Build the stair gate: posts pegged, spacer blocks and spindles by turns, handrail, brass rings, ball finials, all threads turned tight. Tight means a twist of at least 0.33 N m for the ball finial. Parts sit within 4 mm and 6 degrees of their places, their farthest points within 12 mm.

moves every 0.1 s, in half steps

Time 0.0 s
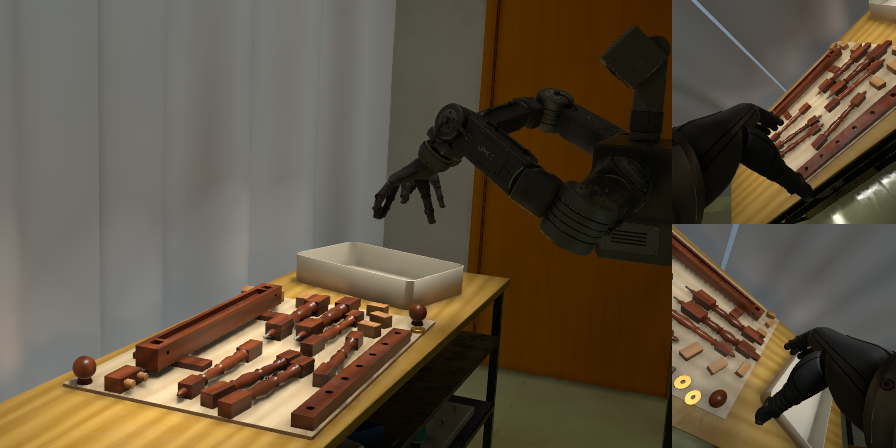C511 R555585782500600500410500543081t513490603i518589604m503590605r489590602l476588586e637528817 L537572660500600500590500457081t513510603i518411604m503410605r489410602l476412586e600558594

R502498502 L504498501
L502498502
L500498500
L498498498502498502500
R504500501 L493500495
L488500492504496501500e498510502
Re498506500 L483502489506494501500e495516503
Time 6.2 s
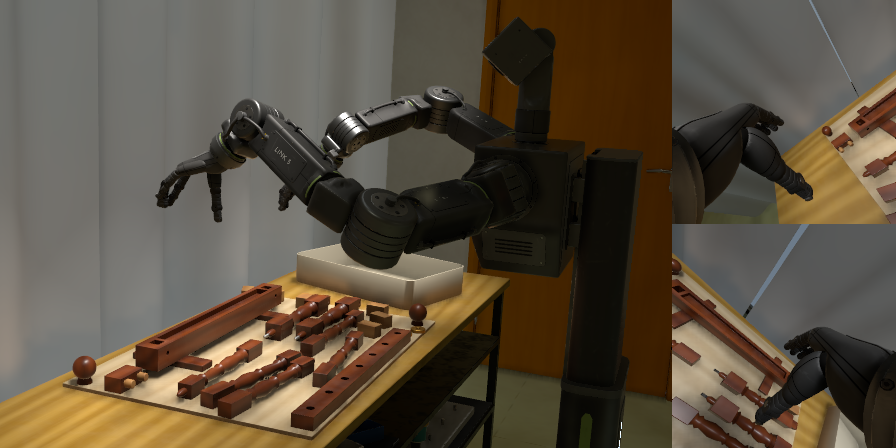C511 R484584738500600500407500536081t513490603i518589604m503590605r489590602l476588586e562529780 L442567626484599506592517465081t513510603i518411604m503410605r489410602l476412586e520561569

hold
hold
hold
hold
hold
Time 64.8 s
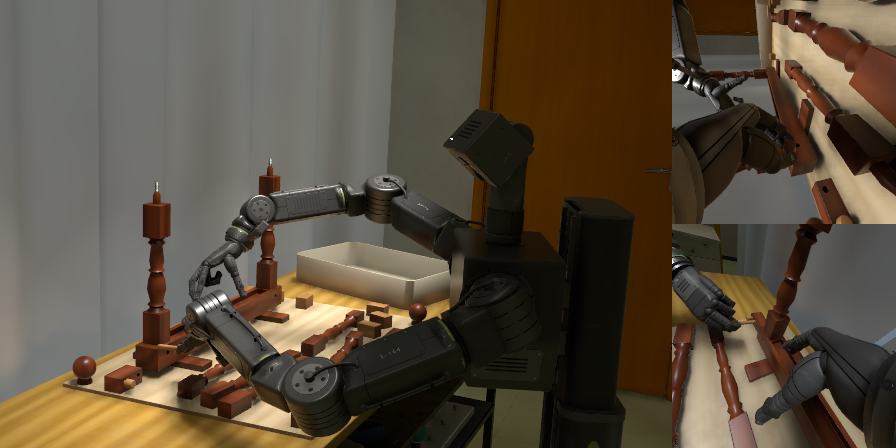C511 R444625700513593466405502469081t513490603i520588605m505590605r491533556l482533550e531577745 L433641658433566534464512407011t513472604i519449605m506448605r491464547l482465543e501627569

R389558440504518489500e387524396 L547528567530500489500t503483494i499510496m499507497
R385550462503512493500e392544390 L522536546521500493500
R390544475e406558389 L504532528t502488496i499507497m500504498
R421550476e429558409 L494524511
R452558469 L493518506m500504499
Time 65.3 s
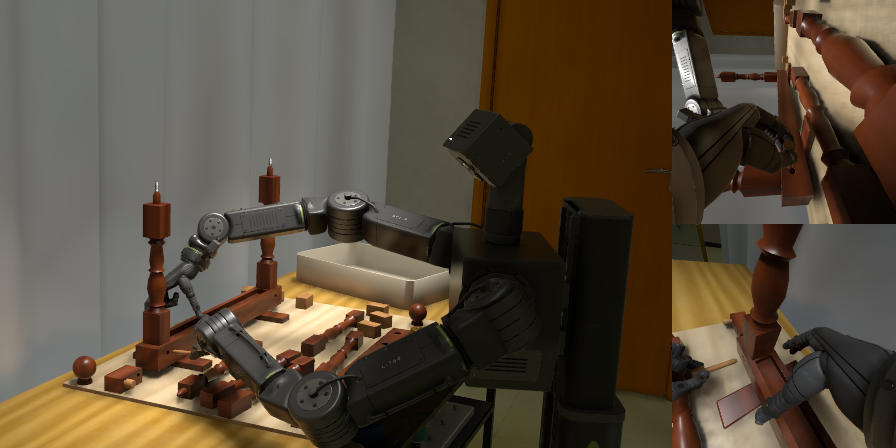C511 R422637691517593467403509476081t513490603i520588605m505590605r491533556l482533550e511585725 L438647668437564543465526410010t513472604i520449605m505449605r491464547l482465543e504634573

R479558468 L495512503
R492550471 L496508501
R498532480 L498504500
hold
hold
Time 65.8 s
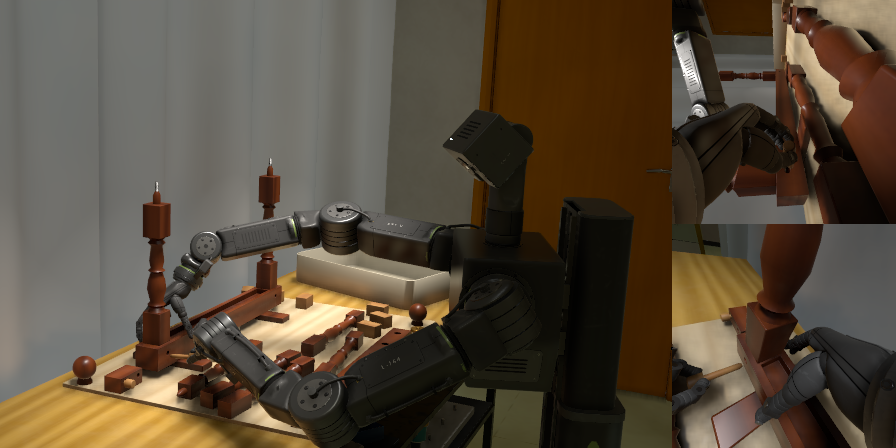C511 R419645687516593467403508477081t513490603i520588605m505590605r491533556l482533550e508590720 L437649669437564543465526410010t513471604i520449605m505449605r491464547l482465543e504634575

hold
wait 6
R503498497 L502500498495500507500
L500500498489502517500
L500500498485502524500
L500500500483502526500
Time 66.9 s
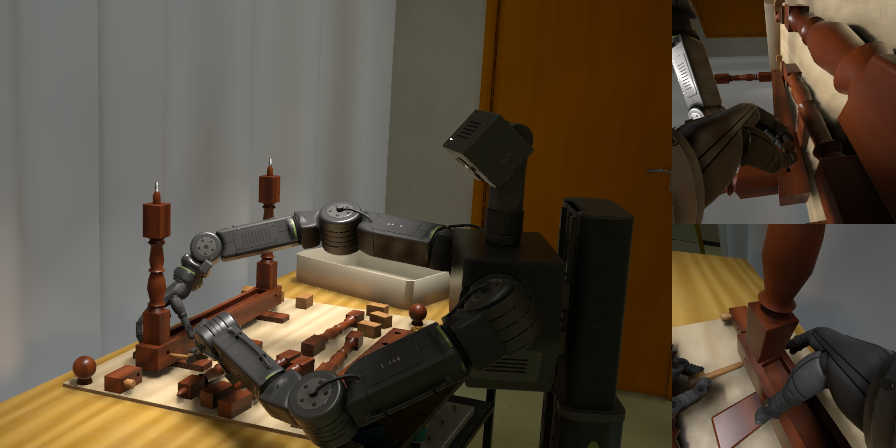C511 R419645687516593467403508477081t513490603i520588605m505590605r491533556l482533550e508590720 L436649669434563542464522410010t513471604i520449605m505449605r491464547l482465543e504634575

L502500500488502519500
hold
hold
L502498498500500502500
hold
hold
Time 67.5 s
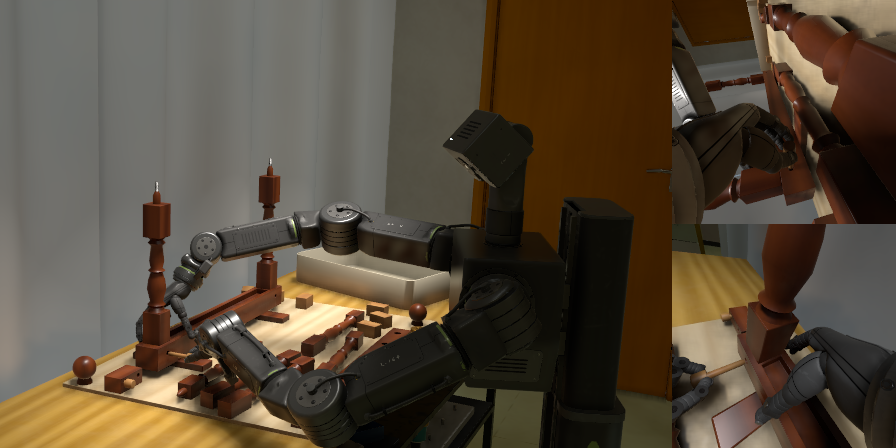C511 R419645687516593467403508477081t513490603i520588605m505590605r491533556l482533550e508590720 L436649669428558539461512409010t513471604i520449605m505449605r491464547l482465543e504633574

hold
R506498499
hold
R508496498 L500498500
R508496500 L498498500
R510496498 L496498501
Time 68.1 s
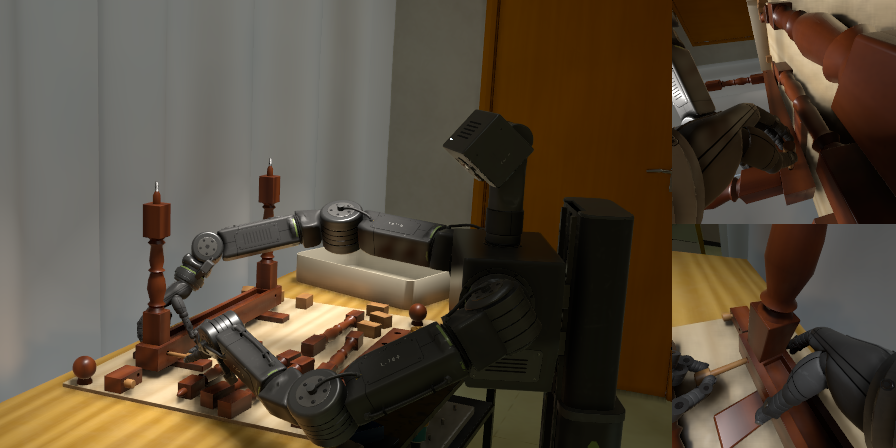C511 R420645687516593467403508477081t513490603i520588605m505590605r491533556l482533550e508590721 L436649669428558539461512409010t513471604i520449605m505449605r491464547l482465543e504633574

R510498498 L494498501
R513498495498500500500 L495498503
R513498495 L493496504
Lt501486495i498509497
Lt500485495i498511497m500505498
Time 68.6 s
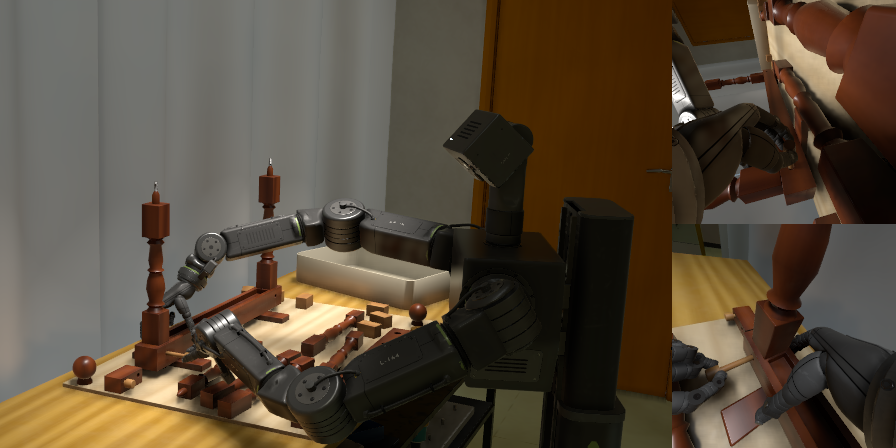C511 R422645687515593466403508477081t513490603i519592603m505590605r491533556l482533550e509589723 L434649669428558539461512409010t514471604i520448605m505449605r491464547l482465543e503633576

R498498498 L502498498t500483494i498512496m500506498
R488498503i502496502 L503498497
Ri502495502
R494498501 L503498497t500486495i498510496m500504498
Ri500499500 Lt501489496i498509497m500503498
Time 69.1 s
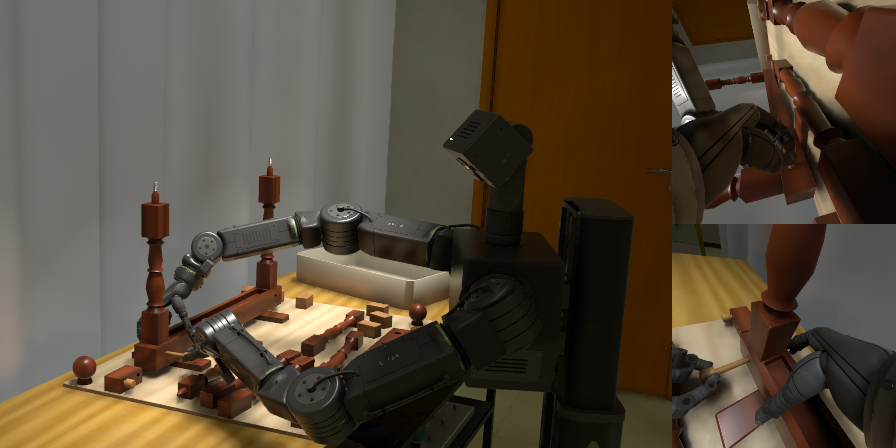C511 R420645687516593466403508477081t513490603i520588605m505590605r491533556l482533550e508591721 L434649669428558539461512409010t512471604i520449605m505449606r491464547l482465543e503633576

Ri500501499
Li498508497
Lm500503499
Lt501494499i499504499m500502500
Lt501500500i501500500m500500501
L504496499t500501500i500499500m500499500
Lt500501500i500498500m500498500
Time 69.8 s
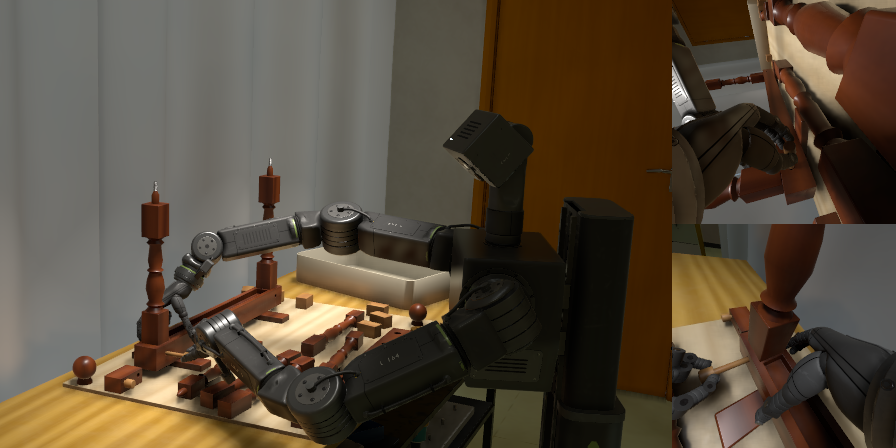C511 R420645687516593466403508477081t513490603i520589604m505590605r491533556l482533550e508591721 L434649669428558539461512409013t512474605i520448605m505448606r491464547l482465543e503633576

L513490495t500502500i500498500m500497499
L530482487t500502500i500497500m500497500
L538478486504490491500t500507500i500494500m500494500r500500502l500502502
L533482491511474475500r500501503l500501502
L522488499520458459500r500502506l501502505
